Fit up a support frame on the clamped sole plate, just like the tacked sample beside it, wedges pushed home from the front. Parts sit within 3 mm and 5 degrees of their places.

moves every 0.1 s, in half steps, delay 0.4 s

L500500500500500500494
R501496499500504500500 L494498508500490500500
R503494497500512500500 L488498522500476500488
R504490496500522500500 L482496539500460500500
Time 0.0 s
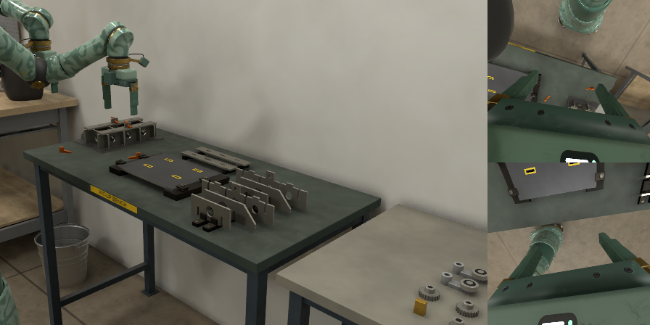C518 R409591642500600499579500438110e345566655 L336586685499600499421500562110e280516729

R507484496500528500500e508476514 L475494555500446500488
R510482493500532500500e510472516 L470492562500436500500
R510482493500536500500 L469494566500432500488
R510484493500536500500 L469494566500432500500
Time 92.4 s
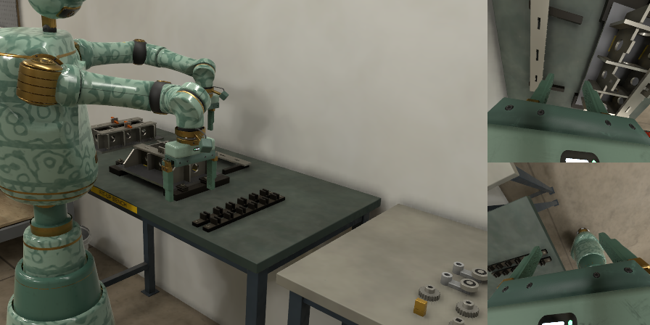C518 R472616540500600500425500434110e446571607 L468627721499600500432499427055e404559751

L511572512
L503554503
L499532499
hold
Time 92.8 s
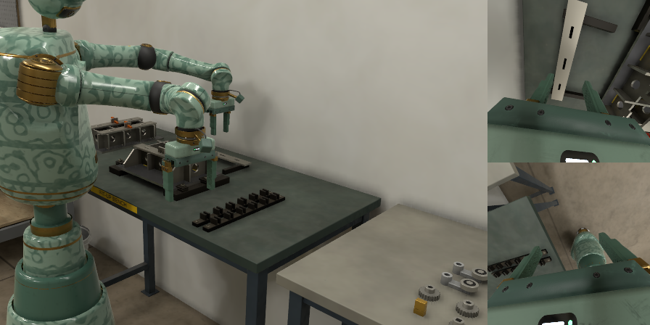C518 R472616540500600500425500434110e446571607 L481634734499600499432499427055e411564743

hold
hold
L500516500
L501534499
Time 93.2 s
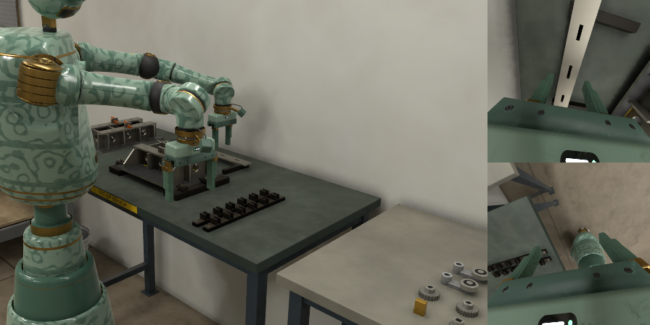C518 R472616540500600500425500434110e446571607 L483646736499600500432499427055e413570739

L501546499
L500546500
L499542499
L499530499
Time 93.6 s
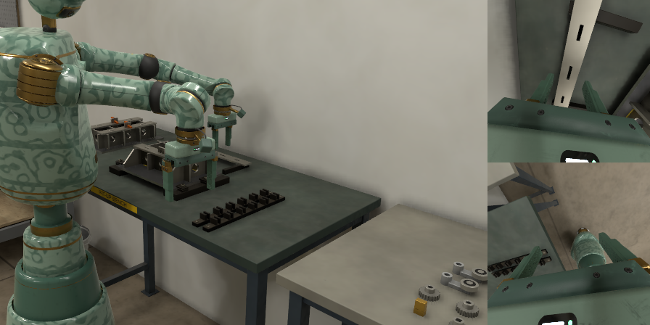C518 R472616540500600500425500434110e446571607 L483647736500600500432500427055e414571739

L500516500
hold
hold
L499498501500500500460
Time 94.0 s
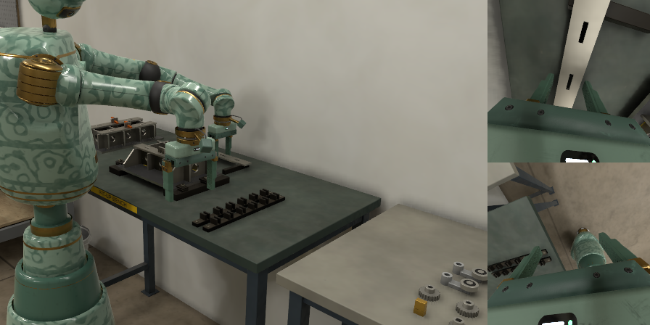C518 R472616540500600500425500434110e446571607 L483657736499600500432500427055e415577734

L499498501500500500460
L499498499499500499460
L499498499499500499490
L499498499500500500490
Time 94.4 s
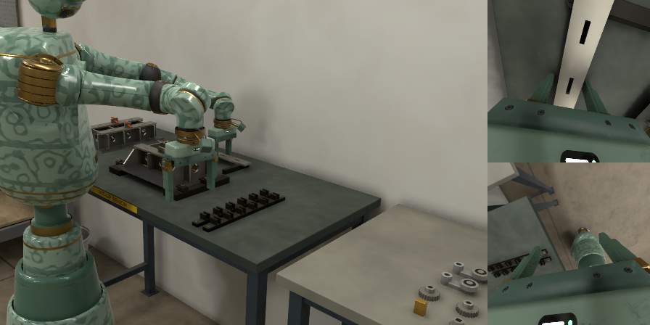C518 R472616540500600500425500434110e446571607 L483659735499600500432500427055e415578733

L499498499500500500490
hold
hold
hold
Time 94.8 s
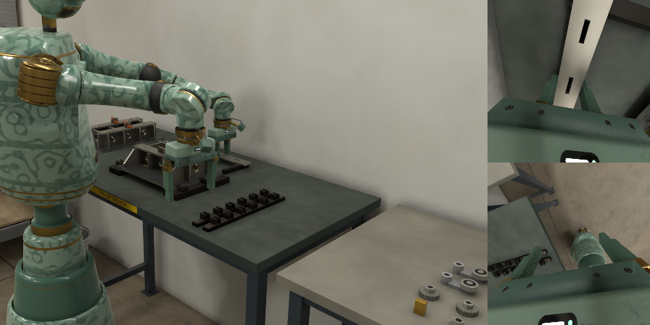C518 R472616541500600500425500434110e446571607 L483659736500600500432500427039e415578734

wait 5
L499474499
L499446499
L499416499
L494396494
L483388483
L471392470
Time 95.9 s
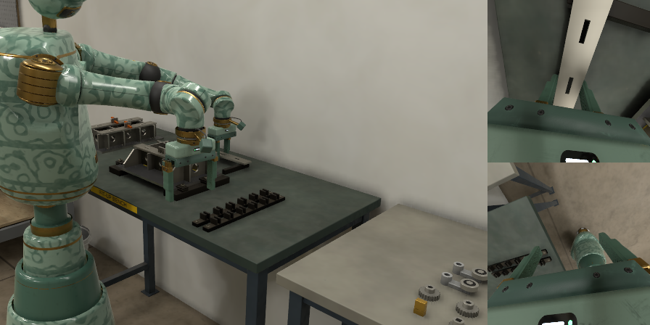C518 R472616541500600500425500434110e446572607 L483656735500600500432500427039e415577735

L452412452
L439432436
L428458425
L423476419
